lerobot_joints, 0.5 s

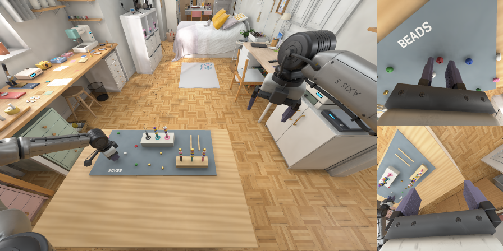R joints 111 5 -97 54 -70 98 -131, 624 -13 431, 0 0 -100, 0 -100 0, 94. L joints 68 96 -104 105 82 -55 3, 294 588 46, 0 0 -100, 14 99 0, 28. Torso joints 376. Base. Camera 226 41 703, 56 35 -75, 53 -85 0
{"right_j1.pos": 111.4, "right_j2.pos": 5.0, "right_j3.pos": -97.5, "right_j4.pos": 54.0, "right_j5.pos": -69.5, "right_j6.pos": 98.1, "right_j7.pos": -130.9, "right_grip.pos": 100, "left_j1.pos": 67.7, "left_j2.pos": 95.9, "left_j3.pos": -103.7, "left_j4.pos": 104.9, "left_j5.pos": 82.2, "left_j6.pos": -54.7, "left_j7.pos": 3.3, "left_grip.pos": 30, "t1.pos": 376.0, "forward.pos": 0.0, "left.pos": 0.0, "turn_left.pos": 0.0}

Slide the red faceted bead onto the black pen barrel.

{"right_j1.pos": 111.4, "right_j2.pos": 5.0, "right_j3.pos": -97.5, "right_j4.pos": 54.0, "right_j5.pos": -69.5, "right_j6.pos": 98.1, "right_j7.pos": -130.9, "right_grip.pos": 100, "left_j1.pos": 66.9, "left_j2.pos": 95.0, "left_j3.pos": -104.4, "left_j4.pos": 104.2, "left_j5.pos": 81.8, "left_j6.pos": -53.1, "left_j7.pos": 3.8, "left_grip.pos": 30, "t1.pos": 376.0, "forward.pos": 0.1, "left.pos": -0.1, "turn_left.pos": 0.0}
